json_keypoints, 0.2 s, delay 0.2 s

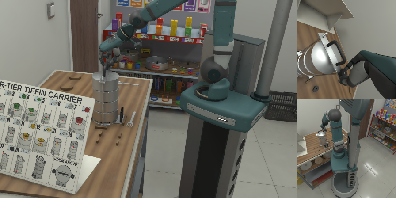R 238 -409 1150, -22 -24 -94, 74 -67 0, 13, tips 15 27 125, 15 66 126, 6 44 74. Base. Camera 1176 459 1620, -74 -51 -45, -59 80 6
{"arm": {"points": [264.6, -380.0, 1263.0, 225.7, -398.3, 1149.8, 249.9, -420.4, 1149.8], "thumb": [15.2, 27.0, 124.8], "index": [15.2, 66.0, 126.1], "middle": [6.5, 43.6, 73.9]}, "base": [0.0, 0.0, 0.000]}

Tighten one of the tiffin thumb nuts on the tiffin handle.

{"arm": {"points": [263.5, -383.3, 1264.3, 231.2, -402.2, 1149.8, 245.5, -416.1, 1149.9], "thumb": [15.9, 43.3, 120.2], "index": [17.5, 48.6, 120.4], "middle": [6.5, 43.7, 71.0]}}
